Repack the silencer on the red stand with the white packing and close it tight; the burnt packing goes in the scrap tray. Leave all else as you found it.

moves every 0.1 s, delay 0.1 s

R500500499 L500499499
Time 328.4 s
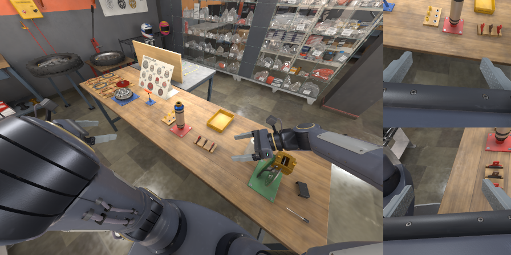C547 R543610324419556520533514593110e582536246 L418591332545560566583500444110e459530263 E520547

B501503499
B503511498
R499499500 B506523496
B510535495
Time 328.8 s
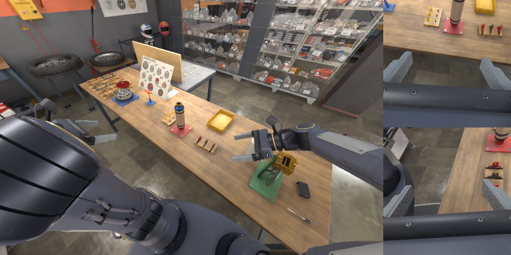C547 R542610324419555520533514593110e582536246 L417590333544560566583501444110e459530263 E520547

B513545493
B516552491
B517558490
B518563489
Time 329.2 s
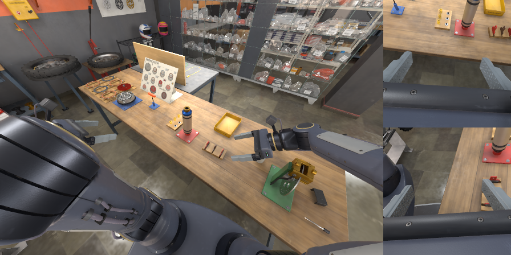C547 R543610324419556520533514593110e584536245 L417591333545560566583500444110e461530261 E520547

B519564489
B518562489
B517559490
B516556491
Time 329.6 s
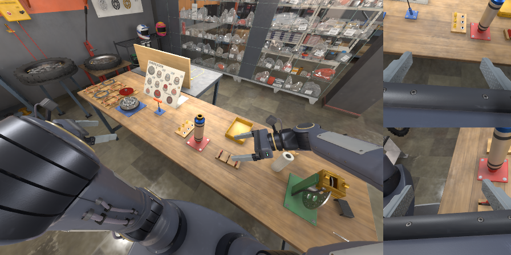C547 R543610324419556520533514593110e582536246 L418591332545560566583500444110e459530263 E520547

B514548492
B512540493
B509531495
B505518497
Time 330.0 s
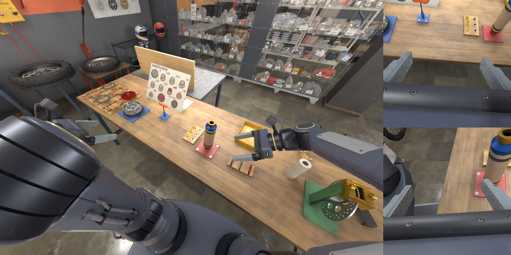C547 R543610324420556520533514593110e583536246 L418591332545560566583500444110e460530263 E520547

hold
hold
hold
hold
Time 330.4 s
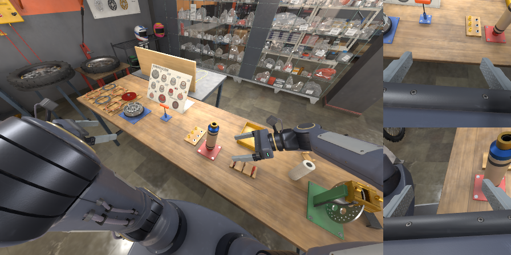C547 R543610324419556520533514593110e582536246 L418591332545560566583500444110e459530263 E520547

hold
hold
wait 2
E490500
E465501
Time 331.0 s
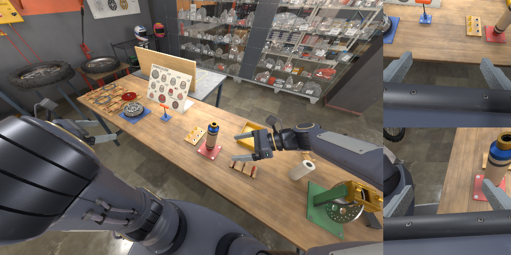C547 R543610324419556520533514593110e582536246 L417591332545560566583500444110e459530263 E520547

E432503
E405504
E394505
E405504
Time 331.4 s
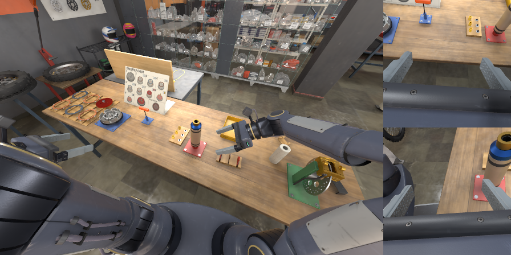C548 R515610333417556497506514599110e574535269 L392591306524560576595500469110e451530251 E504548

E435503
hold
hold
hold
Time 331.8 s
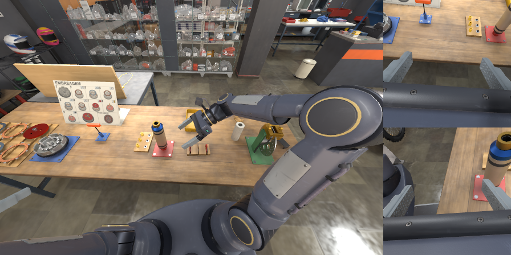C549 R486610333421556474478514597110e561535288 L376590274503560580600500497110e448530237 E488549

hold
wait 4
L501499501500500499500
L501499504500501498500
L502498507500501496500e497500494
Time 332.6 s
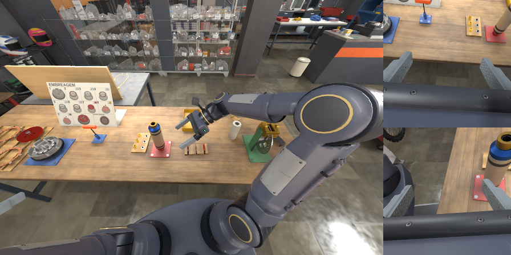C549 R485610333421556474477514596110e560535289 L376590273502560580600500497110e448530237 E488549

L502497509500501495500e496501491
L503497511500501494500e495501491
L504497515500502492500e493501490
L505495518500502491500e492501489
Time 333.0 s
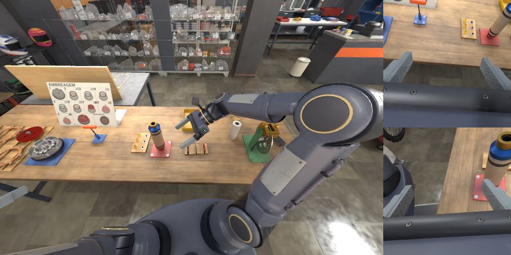C549 R485610333421556474477514596110e560535289 L376589278509560579600491495110e445530232 E488549

L506494520499502491500e491502489
L508494522499502490500e489502489
L509493525498503489500e487502489
L511492527497503488500e485503489
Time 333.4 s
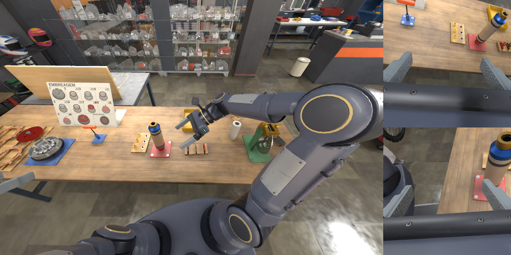C549 R485609333421556474477514596110e560535289 L379588286519559578597479493110e442531229 E488549

L514490529496503488500e484503490
L517490530496503489500e484503492
L519491532495505490500e480504495
L519496532493509493500e475504501
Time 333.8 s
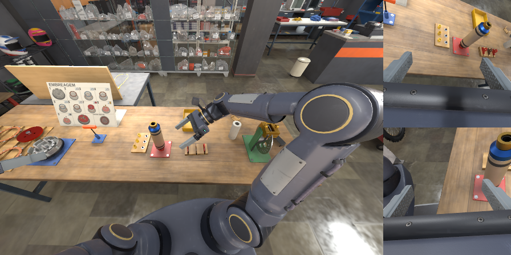C549 R485610333421556474477514596110e560535289 L385584300534559573591460490110e433533224 E488549

L520502533492513497500e471504509
L521508535491517502500e469504518
L523512536491521506500e470505526
L526513537491522508500
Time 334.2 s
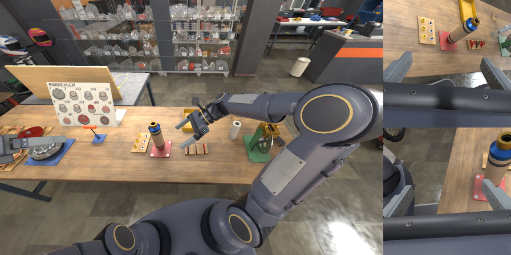C549 R485610333421556474477514596110e560535289 L394585315549567555587456476110e420534232 E488549

L529512537492521509500
L532510536493521511500e487504538
L535509535494521512500e495503541
L538508535495521514500e501503542
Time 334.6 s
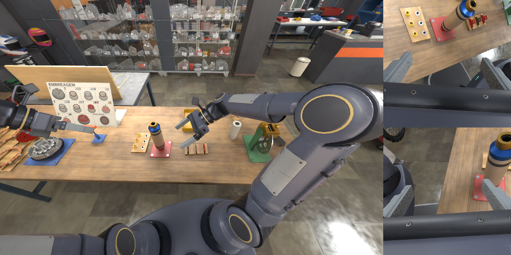C549 R485609333421556474477514596110e560535288 L406591331552580530581464454110e414536248 E488549

L539509534496520515500e506503542
L541509532496521516500e512504542
L542509530497521516500e517504541
L540508527499521516500e521505537
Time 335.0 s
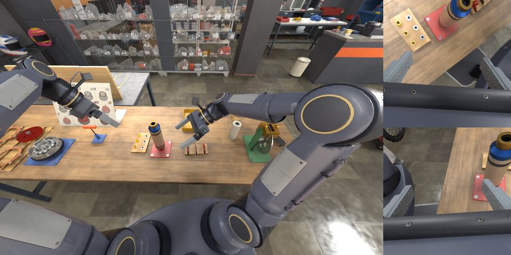C549 R485610333421556474477514596110e560535288 L423595345539592509570477432110e419538265 E488549

L539507523500520516500e525505533
L538506520500518515500e527505529
L536504517500516513500e526504525
L533503514501514512500e525504521
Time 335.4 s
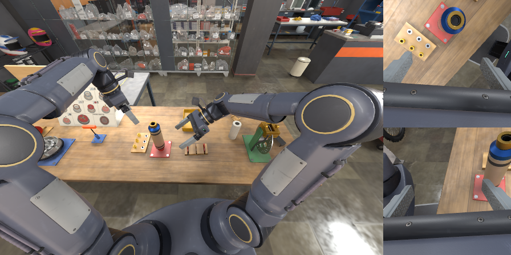C549 R485609333421556474477514596110e560535288 L437598354521598501554489416110e427539275 E488549

L529502511501512510500e523504516
L525501509501510509500
L519500506501507507500
L514500504501505505500
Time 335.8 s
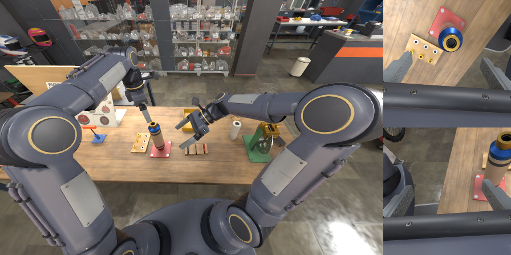C549 R485610333421556474477514596110e560535288 L451599360503600499537498407110e438541283 E488549

L508500502501503502500
L503500500
hold
L500499498500500500500
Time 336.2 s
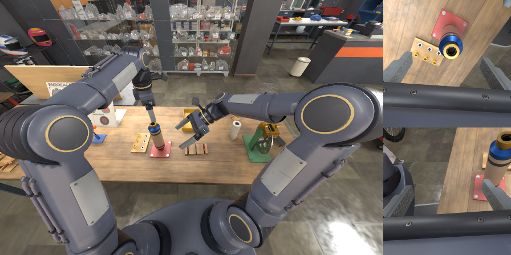C549 R485610333421556474477514596110e560535288 L454599361500600500534500406110e440541284 E488549

hold
L500499499
hold
L500501498500502500460
L499506497500506500460
L497510496501511500460
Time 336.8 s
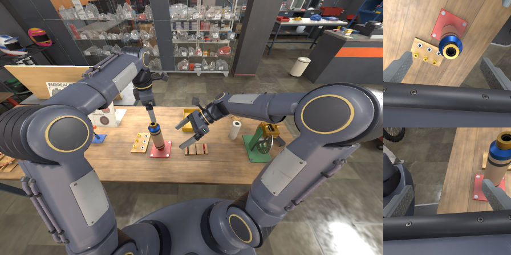C549 R485610333421556474477514596110e560535288 L454600361500600500532500405110e440541284 E488549

L496514494501515500460
L496516493500517500460
L497517494500518500500
L498518495500518500500
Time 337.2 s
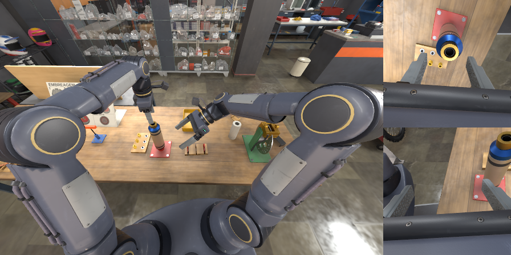C549 R485610333421556474477514596110e560535288 L452606359500600500510500401055e437541282 E488549

L498521495500518500500
L499521497500516500500
L499518498500513500500
L500513499500517500497
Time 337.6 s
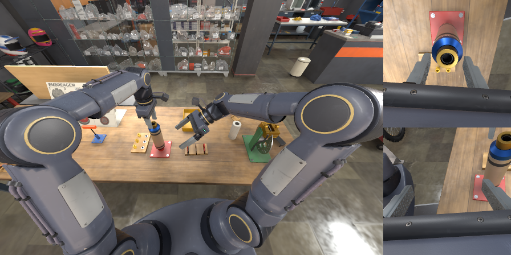C549 R485610333421556474477514596110e560535288 L452616358500600500483500401051e435541283 E488549

L500506499500534500500
L500501499501549500500
L499499499500555500500
L500499499500557500500
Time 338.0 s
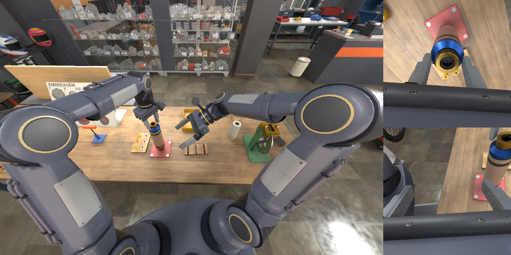C549 R485610333421556474477514596110e560535288 L452617358500600500428500431048e431542284 E488549

L500500499500556500500
L500500499500556500500
L500499499500556500500
L500499499500557500500
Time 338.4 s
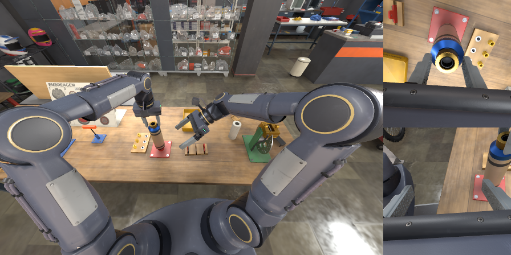C549 R485610333421556474477514596110e560535288 L452618358500600500400500495048e428544284 E488549

L500500499500557500500
L500500499500557500500
L500500499500556500500
L500499499500557500500
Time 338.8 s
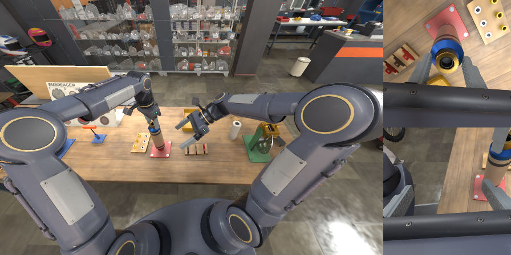C549 R485610333421556474477514596110e560535288 L452618358500600500430500571048e423546286 E488549

L500500499501556500500
L500500499501548500460
L500500498500531500460
L500499499500515501460
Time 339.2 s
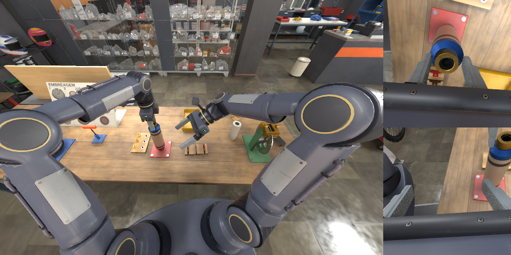C549 R485610333421556474477514596110e560535288 L452618358500600500499500600048e419548287 E488549

hold
L500499499500501500500
L500499499500500499490
L500499499500500500490
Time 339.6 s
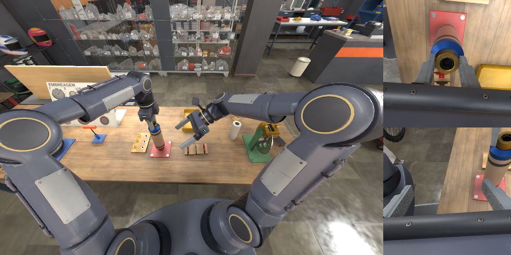C549 R485610333421556474477514596110e560535288 L452618358500600500503500600036e419548287 E488549

L500499499500500500490
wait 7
L500499498
hold
hold
L500498498500478500500
L500498498500456500500
L500498498500447500500
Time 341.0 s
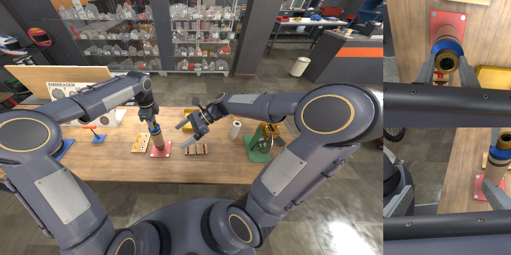C549 R485610333421556474477514596110e560535288 L452618357500600500483500599036e421547286 E488549

L500498498500446500500e507496498
L500498498501447500500
L500498498501447500500
L500498498500448500500
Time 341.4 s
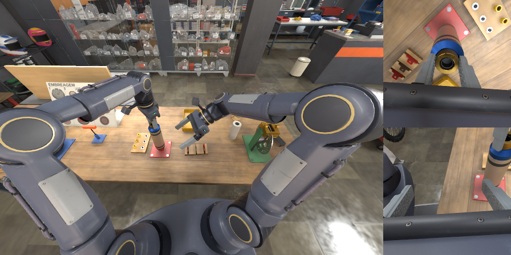C549 R485610333421556474477514596110e560535288 L452618357500600500418500557036e424545285 E488549

L500498498500447500500
L500498498500446500500
L500498498500447500500
L500498498500447500500
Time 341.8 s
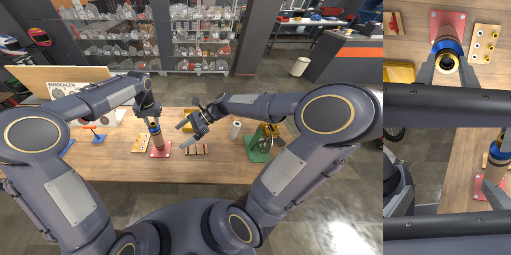C549 R485610333421556474477514596110e560535288 L452618357500600500401500484036e428543284 E488549

L500498498500446500500
L500499498500447500500
L500499498500446500500
L500499498500446500500
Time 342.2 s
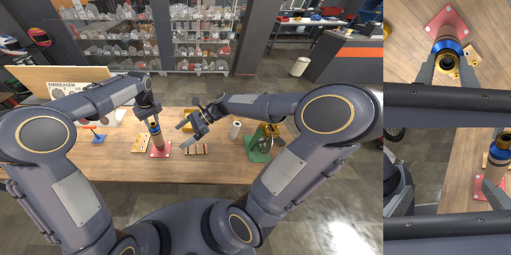C549 R485610333421556474477514596110e560535288 L452618357500600500442500419036e433542283 E488549

L500499498500447500500
L500499498500447500500
L500499498500446500500
L500499498500447500500
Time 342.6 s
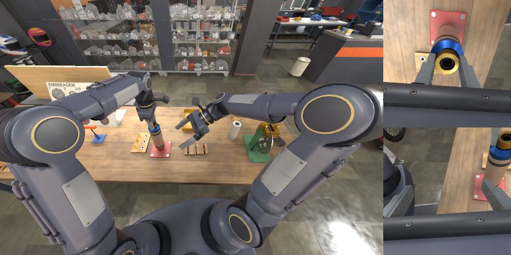C549 R485610333421556474477514596110e560535288 L452618357500600500516500401036e438541282 E488549

L500499498501450500511e508499499
L500499498501465500500
L500499498500483500500
L500499498500494500500
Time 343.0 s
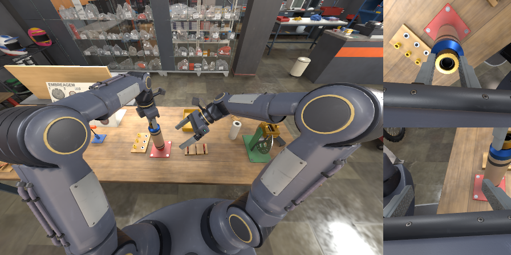C549 R485610333421556474477514596110e560535288 L452617358500600500569500428036e441540282 E488549

hold
L499499499
hold
hold
hold
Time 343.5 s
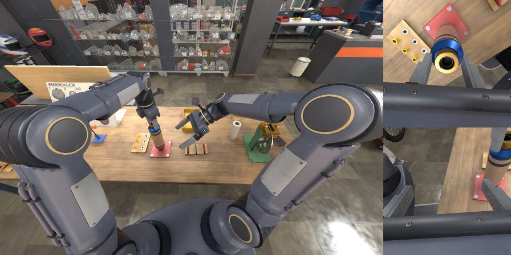C549 R485609333421556474477514596110e560535288 L452617357500600500571500430047e441540282 E488549

R505499511501505500480 L500499499500522500500
R511500524501510499500 L500499499500544500500
R515500536502514499500 L500499499500553500500
R515500541503516499500 L500500499500553500500
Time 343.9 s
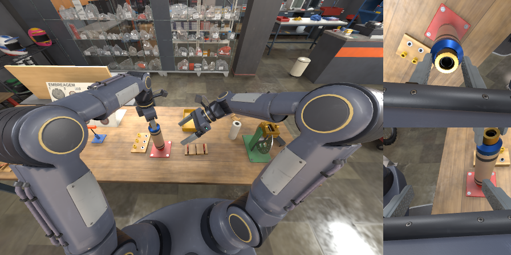C549 R488610340420557481486513598104e561535288 L452617358500600500538500407047e439540282 E488549

R513501545503518499500 L500500499500554500500
R511501546503518498500 L500499499500554500500
R507501546503518498500 L500499499500554500500
R504502545503518499500 L500499499500554500500
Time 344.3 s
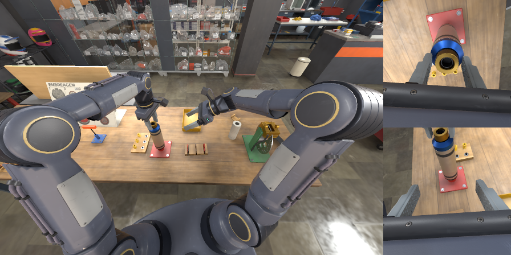C549 R494610362419559508515508598090e559536292 L452617358500600500451500413047e433542283 E488549

R500502544502517499500 L499500499500553500500
R498502545503518499500 L499500499500554500500
R494502545503518499500 L500499499500554500500
R491503543503518498500 L500499498500553500500
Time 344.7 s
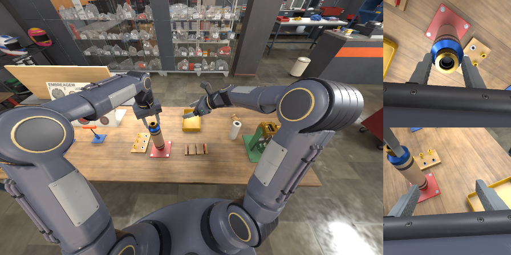C549 R494612379424559527537505593090e557538296 L452617358500600500407500463047e429543284 E488549

R487504544503518498500 L500499499500554500500
R485503542503517499500 L500500499500554500500
R487502533502514499500 L500500499500553500500
R489501523502510499500 L500499499500553500500
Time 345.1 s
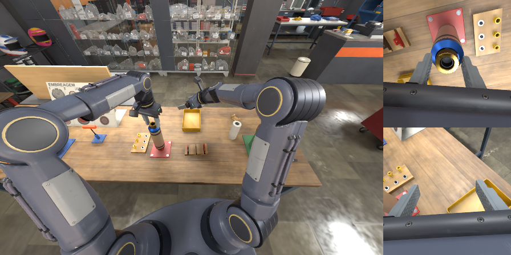C549 R489613397435560547559501581090e549540303 L452617357500600500408500540047e425545285 E488549

R493500512 L500499498500554500500
R498500503501502500500 L500499499500553500500
L500499499500554500500
L500499499501554500500e488508505
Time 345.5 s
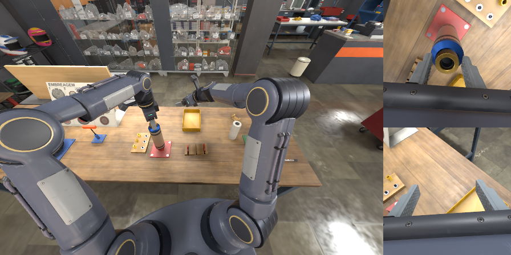C549 R486614402439559552564500576090e544542306 L452617357500600500464501593047e422547286 E488549

L500500499501553500500
L500500499500553500500
L500500499500553500500
L500499499500553500500
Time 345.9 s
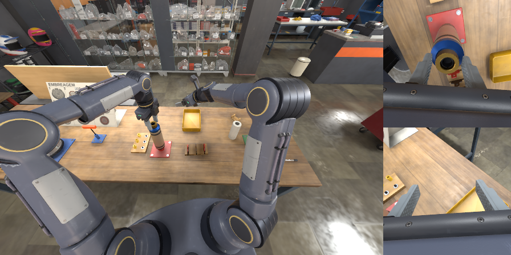C549 R486614402439559552564500576090e544541306 L452617358500600500549500587047e416550288 E488549

L500499499500554500500
L500499499500554500500
L501500499501553500500
L500499499501550500460
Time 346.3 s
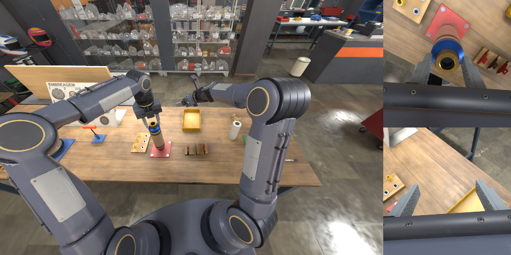C549 R486614402439559552564500576090e544541306 L452617358500600500597500526047e413553290 E488549

L500499499500534500460
L500499499500515500460
L500500499500484500500
L500499499500458500460
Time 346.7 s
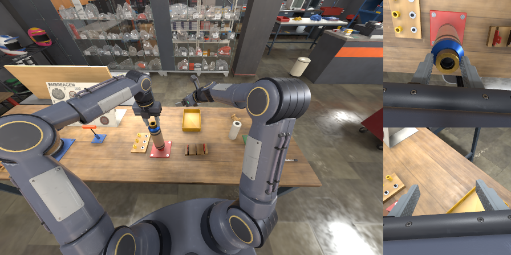C549 R486614402439559552564500576090e544541306 L452617357500600500600500505035e412554290 E488549

L500499499500445500490e507494498
L500499499500443500490
L500499499500443500490
L500499499500444500500
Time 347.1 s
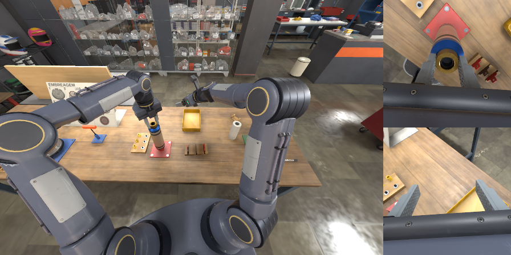C549 R486614402439559552564500576090e544542306 L452617358500600500572500569035e414552289 E488549

L500499499500443500500
L500499499500442500500
L500499499500444500500
L500499499500445500500
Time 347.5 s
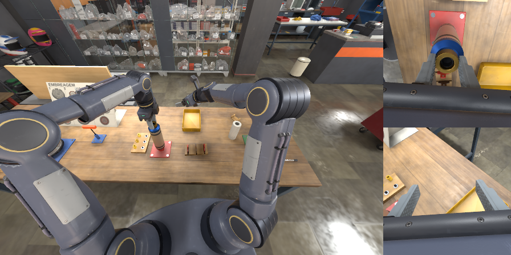C549 R486614402439559552564500576090e544542306 L452617358500600500487500599035e419548287 E488549

L500499499500444500500
L500500499500443500500
L500500499500443500500
L500500499500443500500
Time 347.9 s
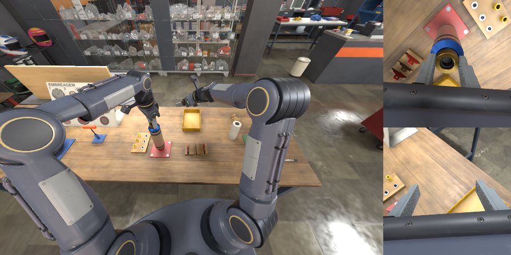C549 R486614402439559552564500576090e544542306 L452617358500600500418500558035e424545285 E488549

L500500499500443500500
L500500499500444500500
L500500499500444500500e507498499
L500500499500444500500
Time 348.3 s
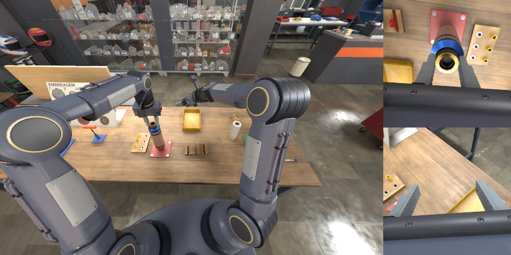C549 R486614402439559552564500576090e544542306 L452617358500600500401500489035e428544284 E488549

L500500499500443500500
L500500499500443500500
L500500499500444500500
L500500499500443500500
